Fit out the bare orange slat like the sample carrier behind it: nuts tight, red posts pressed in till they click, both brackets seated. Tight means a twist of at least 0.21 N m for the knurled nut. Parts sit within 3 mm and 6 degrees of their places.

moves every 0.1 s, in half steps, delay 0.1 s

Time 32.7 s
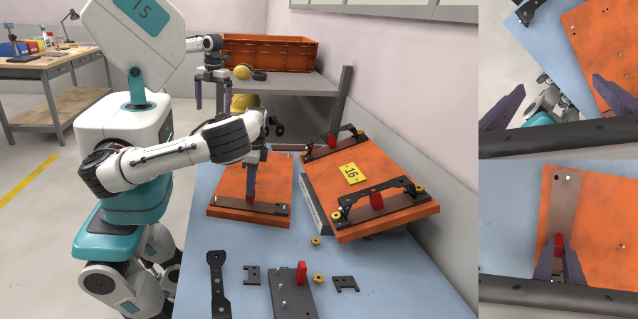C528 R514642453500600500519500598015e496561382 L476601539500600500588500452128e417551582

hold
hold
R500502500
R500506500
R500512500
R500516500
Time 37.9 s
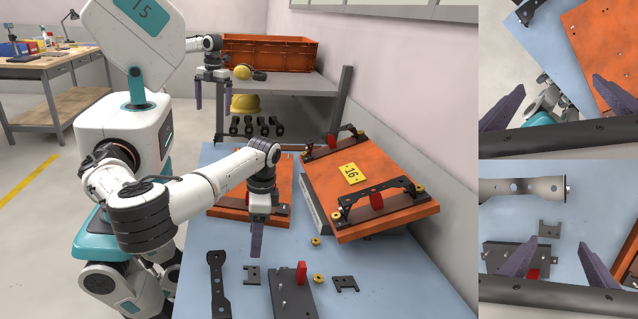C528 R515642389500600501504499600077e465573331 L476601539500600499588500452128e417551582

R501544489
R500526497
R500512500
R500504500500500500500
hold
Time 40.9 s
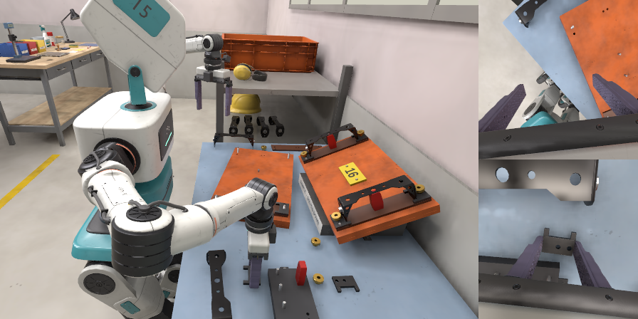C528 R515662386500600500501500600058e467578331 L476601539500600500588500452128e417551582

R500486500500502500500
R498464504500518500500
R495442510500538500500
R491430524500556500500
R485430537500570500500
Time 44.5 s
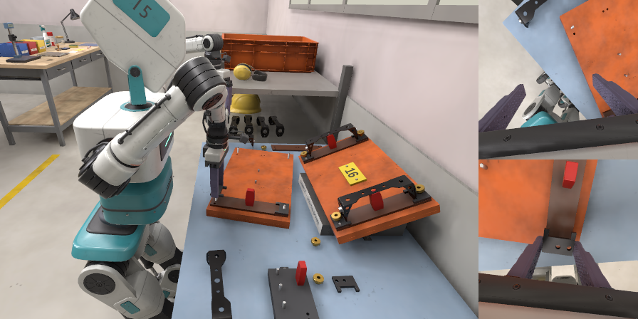C528 R486645459500600500481500402058e481537396 L476601539500600500588500452128e417551582

R500520500
R500516500
R500510500
R500504500
R500502500
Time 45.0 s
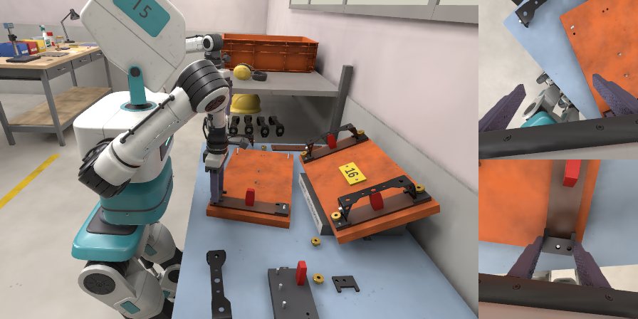C528 R486649459500600500481500402058e483538397 L476601539500600500588500452128e417551582

hold
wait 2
R500502500
R500506500
R500512500
R500516500
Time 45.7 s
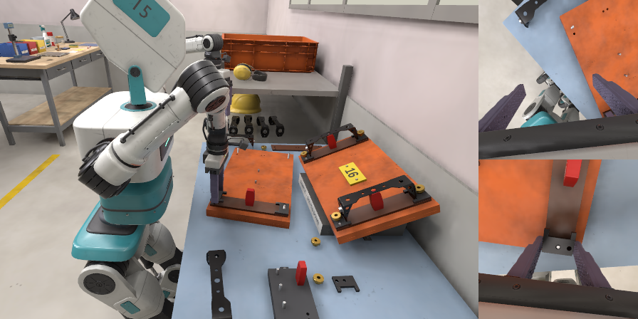C528 R486650459500600500481500402058e483539398 L476601539500600500588500452128e417551582

R500514500
R500508500
hold
hold
R500500500
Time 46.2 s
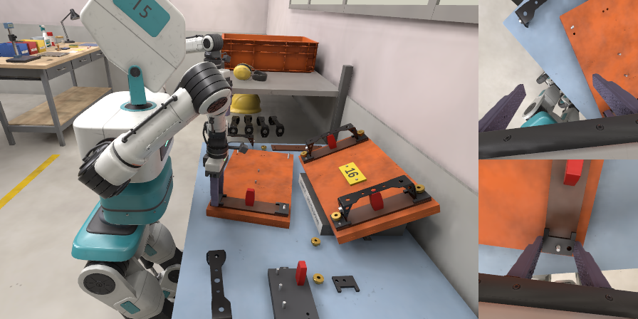C528 R486653459500600500481500402058e484540399 L476601539500600500588500452128e417551582

hold
R500500500500500500513
hold
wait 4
R500488500
R502474496500500500460
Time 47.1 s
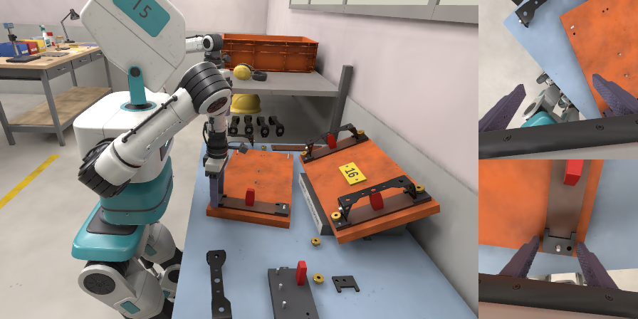C528 R486653459500600500481500402071e483539399 L476601539500600500588500452128e417551582

R507456486500498500460
R513442470500498503460
R523446442500496503460
R534460417500496500500
R540474403499494499500
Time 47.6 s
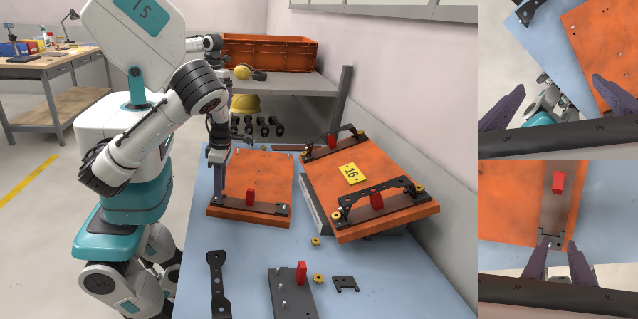C528 R490640449499600500484500401031e479537381 L476601539500600499588500452128e417551582

R542486399
R542494399499494501500
R542498399499494501500
R543502398499494499500
R545502399499492499500e479560412
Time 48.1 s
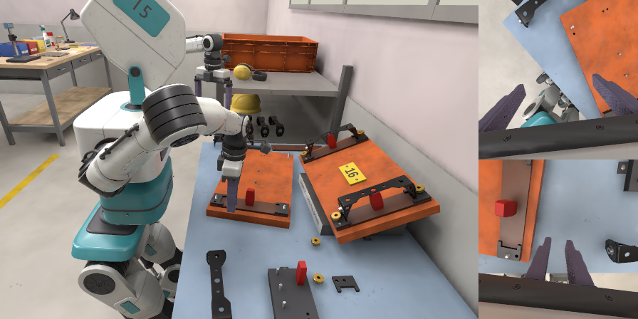C528 R502637422499600501489501401027e472544354 L476601539500600499588500452128e417551582

R543500398497492500500e480570417
R543502398497494500500e475566429
R545500399499494499500e471558440
R543500398499494499500
R543500398497494500500
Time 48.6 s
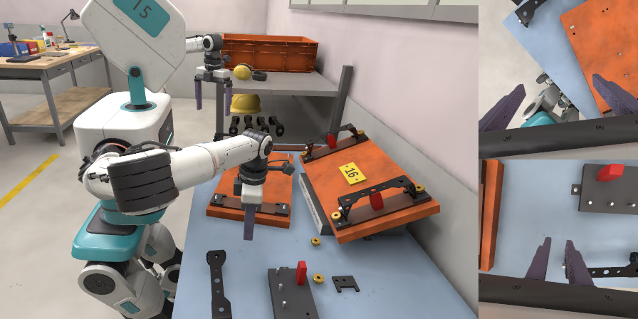C528 R513637394500600501496501400027e464562335 L476601539500600499588499452128e417551582

R545502399497494500500e479540470
R545500399497494500500e480538475
R543502398499494499500e484528482
R543502401499494499500e491516490
R542504402
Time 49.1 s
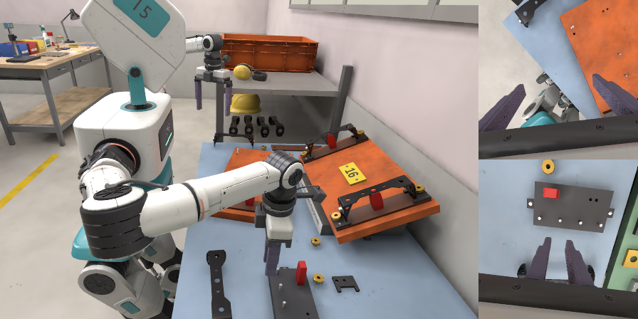C528 R525637366499600501502501400027e459570328 L476601539500600499588500452128e417551582

R536510417497498500500
R528518435497496500500
R518520460
R508518482
R503510495
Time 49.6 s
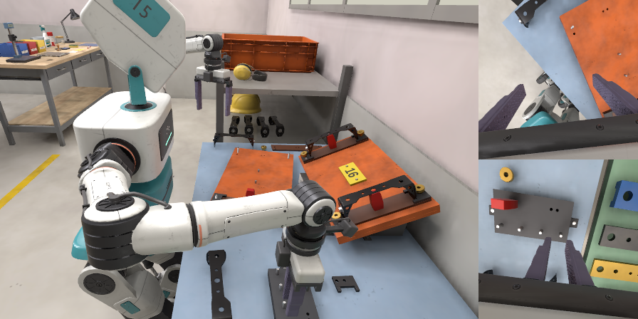C528 R532641348499600500504500400027e460573328 L476601539500600500588500452128e417551582

R501504499
hold
hold
hold
R501510499
R501522499
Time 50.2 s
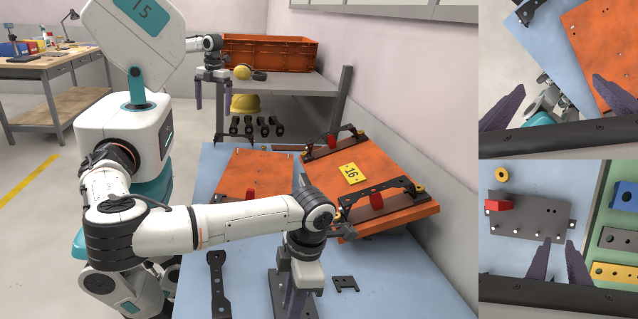C528 R532642348500600500504500400027e460573328 L476601539500600500588500452128e417551582

R500540500
R501548501
R500542500e499520496
R499528501
R500514500
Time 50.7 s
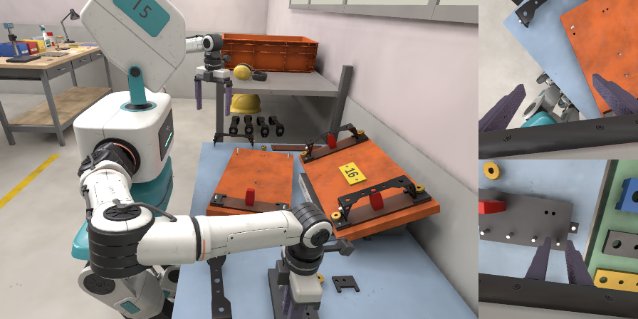C528 R532653348499600500504500400027e461577328 L476601539500600500588500452128e417551582

hold
R500500500
R500500500501500499473
hold
R500500500500500500500
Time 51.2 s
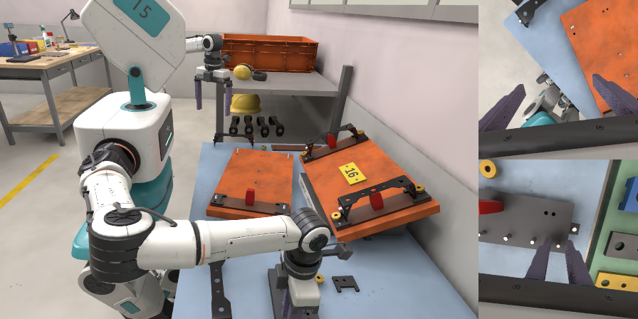C528 R532654348500600500504500400027e461578327 L476601539500600500588500452128e417551582

hold
hold
hold
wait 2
R500496500
R500490500
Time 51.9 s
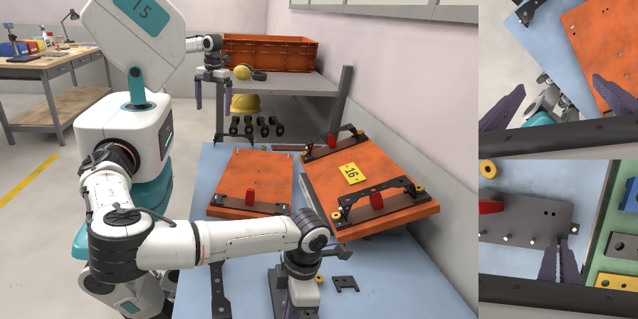C528 R532654348500600500504500400006e461577327 L476601539500600500588500452128e417551582

R500478500
R500466503500498500500
R495444512500492500500
R487426528500484500500
R477428552500478500500
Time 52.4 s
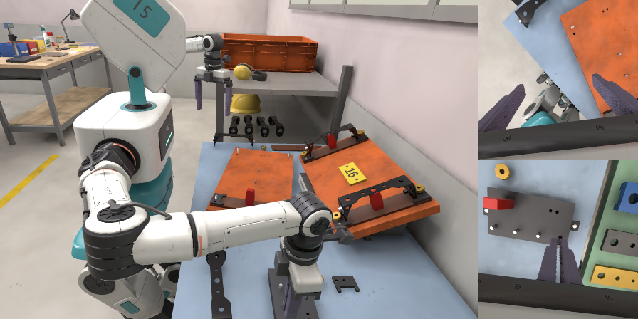C528 R531641351501600500511500401006e459574327 L476601539500600500588500452128e417551582

R466444576499474501500
R460462588499470501500
R457476594501468501500e506478510
R456488598501466501500e512478513
R456496598501464501500e520482517
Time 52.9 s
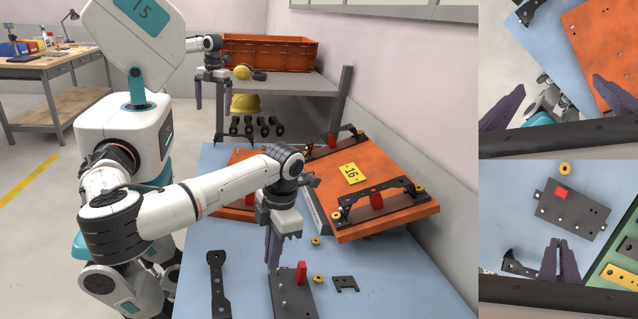C528 R520631375501600499538499408006e460569330 L476601539500600500588500452128e417551582

R456500598501462501500e526482520
R457500599501462501500e530480525
R455500601503462503500e533476532
R457500599504462502500e536474538
R456500598503460500500
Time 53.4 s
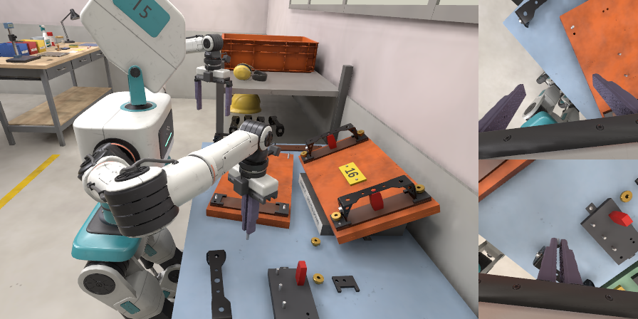C528 R508631402500600499569499428006e469562338 L476601539500600500588500452128e417551582

R456502598501460501500
R457502599501462501500
R457500599501464501500
R457500599503466500500e542472575
R456500598503468500500
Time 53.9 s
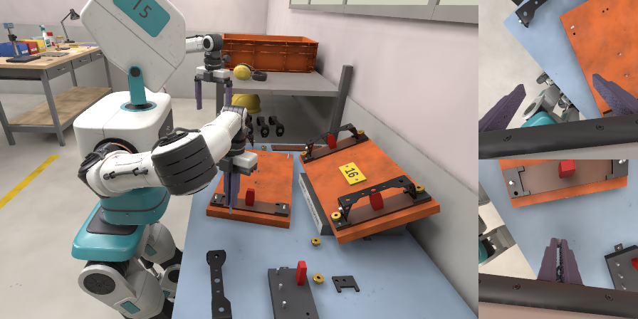C528 R496631429500600499590500456006e482555356 L476601539500600500588500452128e417551582

R456500598503470500500
R459504595501472501500
R465512581501478501500
R473518564503484500500
R485520537503490500500
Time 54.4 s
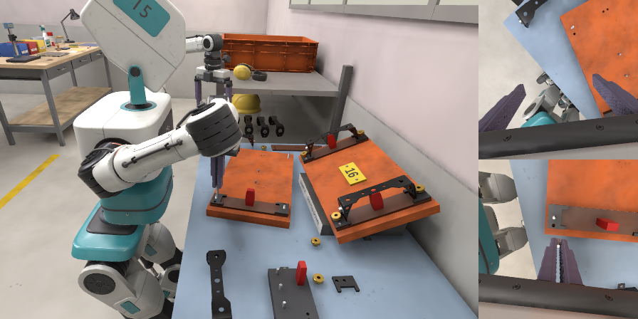C528 R486634452500600499598500479006e491552378 L476601540500600500588500452128e417551582

R493518517503494500500
R498510504
R500504500
hold
hold
hold
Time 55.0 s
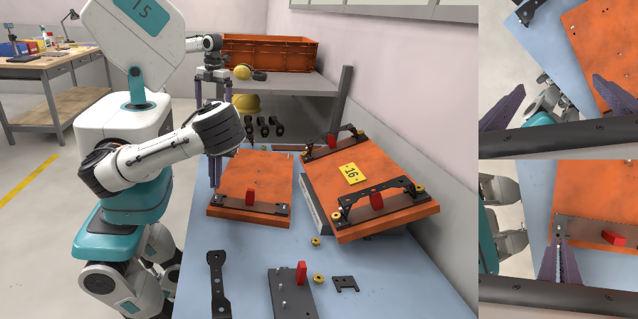C528 R485636454500600501598500481006e492554380 L476601539500600500588500452128e417551582

R500508503
R500518503e499498511
R499528501e502502509
R500530500e507510507
R500528500e507512507
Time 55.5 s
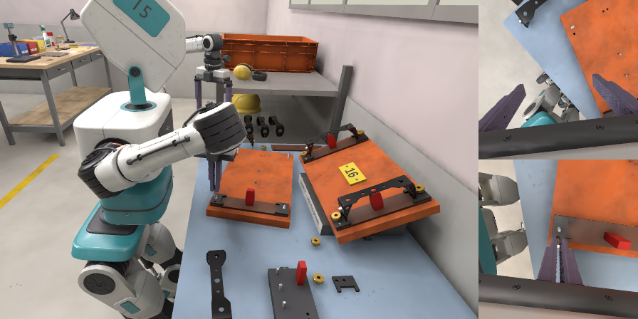C528 R485642454500600500598500481006e493555382 L476601539500600500588500452128e417551582

R500520500e505510506
R500512500
R500506500
R500504500
hold
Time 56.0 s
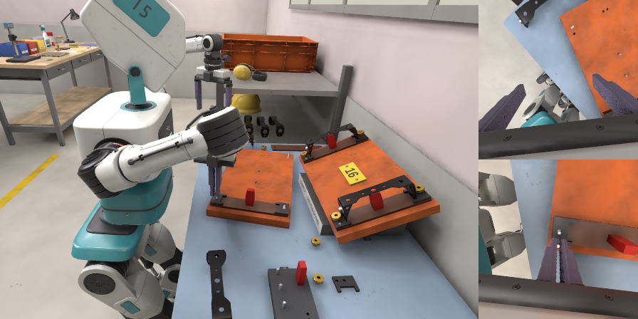C528 R485645454500600501598500481006e494556382 L476601539500600500588500452128e417551582

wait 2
R500502500
R500508500
R500516500
R500522500
R500524500499500499500
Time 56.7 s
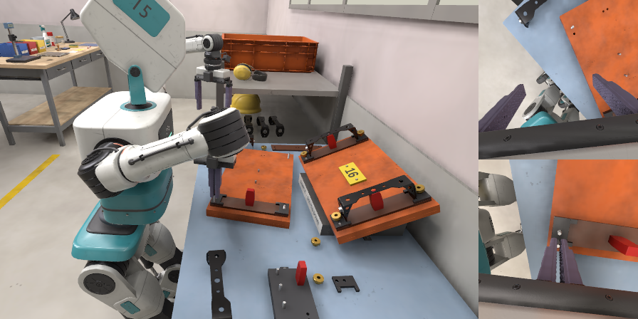C528 R484647454500600500598500481006e495558383 L476601539500600500588500452128e417551582

R500520500
R503512500
R503508500
hold
hold
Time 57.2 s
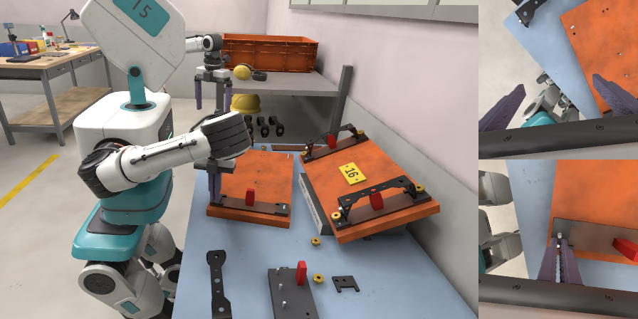C528 R484651454500600500598500481006e495559384 L476601539500600500588500452128e417551582

hold
R501502501500500500513
hold
hold
hold
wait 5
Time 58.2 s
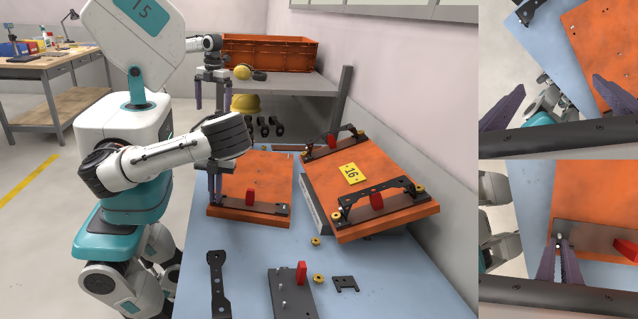C528 R485651454500600500598500481019e495559384 L476601539500600500588500452128e417551582

R500500500
hold
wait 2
R499490499
R500476497500500500508
R507456486
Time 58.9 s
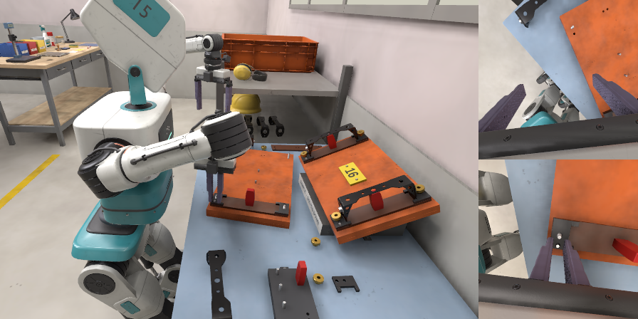C528 R484650454500600500598500481019e495558383 L476601539500600500588500452128e417551582

R516444470
R528452444
R539466420
R547478408500502500500
R549488404e459514408
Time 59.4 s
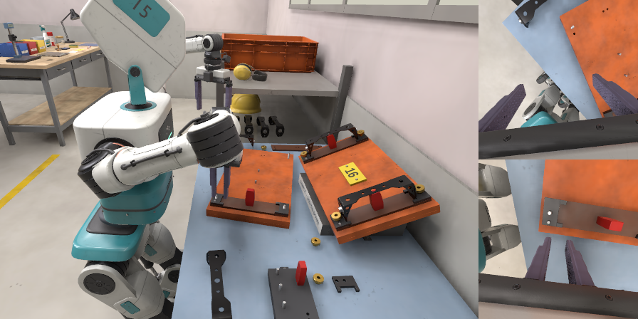C528 R492638440500600501598500481027e488557363 L476601539500600499588500452128e417551582

R549496404
R548500407
R549502404
R549500404497502500500
R549500404e459522451
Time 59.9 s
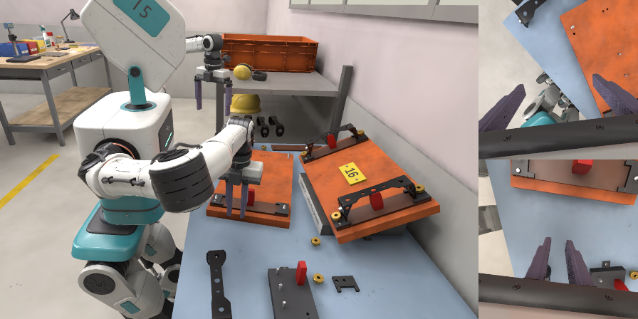C528 R505637413500600501598500480027e476565342 L476601539500600499588500452128e417551582

R550500405e460518458
R550500405
R549500404499502499500
R549502404
R547502405
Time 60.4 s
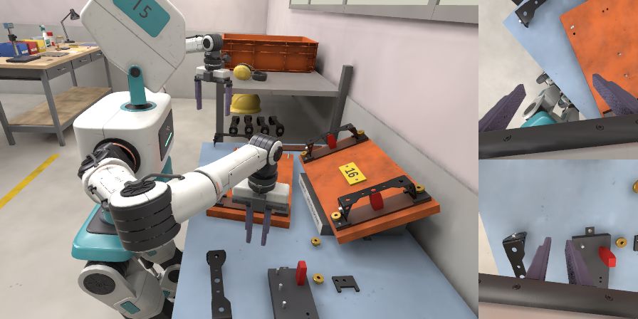C528 R518637387500600501598500479027e466571332 L476601539500600499588500452128e417551582

R547502405
R547504411e491506492
R540510425497502500500e499502499
R532516440e503506500
R519520464
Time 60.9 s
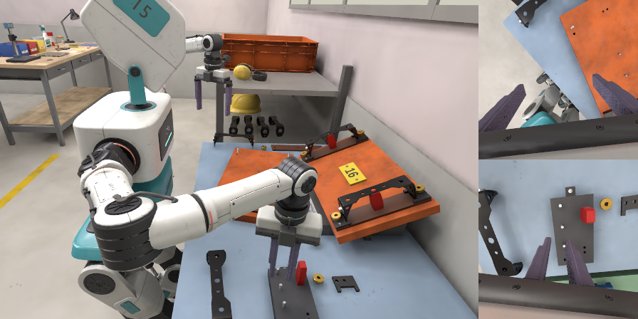C528 R530639364500600500598501478027e464574330 L476601539500600500588500452128e417551582

R508518485
R503510495
R501504499
hold
hold
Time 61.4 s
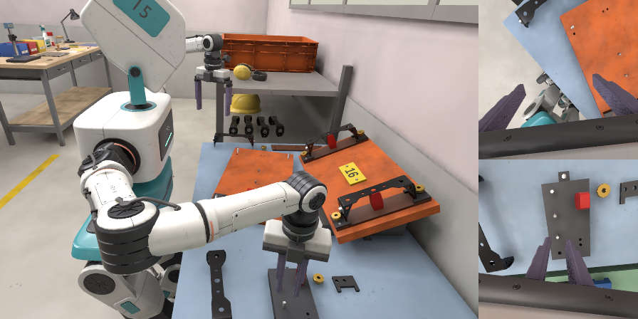C528 R532642360500600500598500478027e464575329 L476601539500600500588500452128e417551582

hold
R500510500
R500522500
R499538501
R499548501
